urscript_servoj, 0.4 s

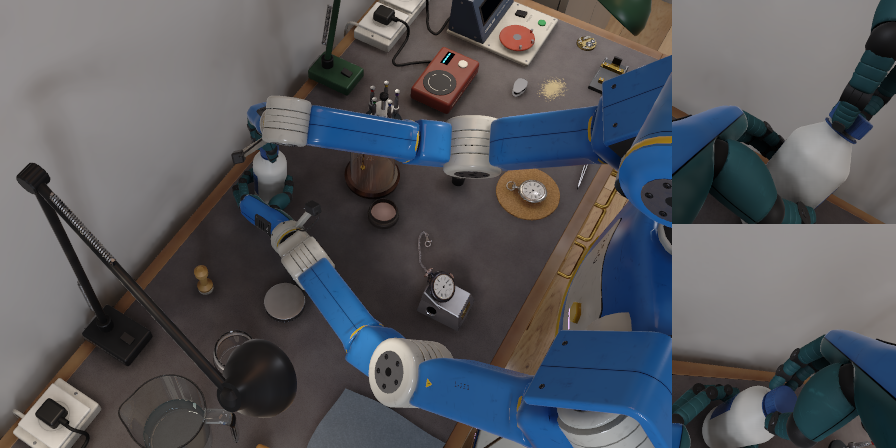R joints 48 13 -16 73 -9 -101 66, 701 -191 148, 1 0 -100, 65 -76 1, 23, tips 10 28 123, 24 63 124, 7 69 125. L joints 49 -1 -51 37 57 8 64, 702 -186 63, 22 -94 -25, -97 -22 -1, 55, tips 13 -10 124, 21 -79 125, 5 -81 125. Torso joints 607. Camera 270 595 1309, 19 -50 -85, -94 -34 -1
servoj([0.8378, 0.2254, -0.2853, 1.2803, -0.1524, -1.7599, 1.1491]) # right
rq_move(194) # right
set_thumb([0.010, 0.028, 0.123]) # right
set_index([0.024, 0.063, 0.124]) # right
set_middle([0.007, 0.069, 0.125]) # right
servoj([0.8476, -0.0235, -0.8837, 0.6399, 0.9892, 0.1364, 1.1184]) # left
rq_move(110) # left
set_thumb([0.013, -0.010, 0.124]) # left
set_index([0.021, -0.079, 0.125]) # left
set_middle([0.005, -0.081, 0.125]) # left
set_torso([0.607])

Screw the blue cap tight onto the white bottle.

servoj([0.9218, 0.1566, -0.2467, 1.1106, -0.2548, -1.8615, 1.3798]) # right
rq_move(233) # right
set_thumb([0.021, 0.059, 0.111]) # right
set_index([0.021, 0.051, 0.120]) # right
set_middle([0.006, 0.049, 0.117]) # right
servoj([0.8503, -0.0287, -0.8800, 0.6284, 0.9918, 0.1371, 1.1199]) # left
rq_move(145) # left
set_thumb([0.019, -0.025, 0.123]) # left
set_index([0.020, -0.072, 0.124]) # left
set_middle([0.004, -0.075, 0.124]) # left
